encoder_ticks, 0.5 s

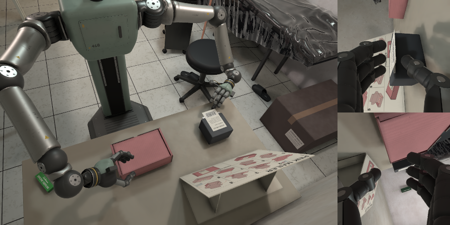R joints 102 23 -133 57 -5 69 -1, 674 -71 141, -19 75 -63, -97 -4 25, 40, tips 0 -29 145, 23 28 146, 0 28 146, -23 27 146. L joints 71 84 -126 82 52 56 91, 493 429 81, 54 -84 -9, -6 7 -100, 23, tips 0 21 145, 23 -20 146, 0 -20 147, -23 -19 146. Torso joints 656. Base. Camera 970 -94 898, -51 28 -81, 39 92 7
3213,2307,536,2696,1990,2834,2042,40,0,-29,145,23,28,146,0,28,146,-23,27,146,2857,3001,612,2980,2645,2687,3083,23,0,21,145,23,-20,146,0,-20,147,-23,-19,146,656,0,0,2048

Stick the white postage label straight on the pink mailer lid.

3214,2308,536,2696,1990,2834,2042,40,0,-29,145,23,28,146,0,28,146,-23,28,147,2838,2979,667,3027,2545,2637,3006,21,0,20,145,23,-19,146,0,-19,147,-23,-19,147,656,0,0,2048
